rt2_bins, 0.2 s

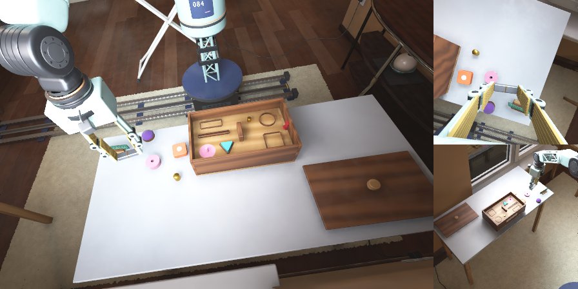R 981 -326 837, 2 -1 -100, 17 -99 1, 69. Camera 1353 -27 1363, -54 -2 -84, 13 99 -10

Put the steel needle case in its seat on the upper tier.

0 120 163 141 128 127 122 168
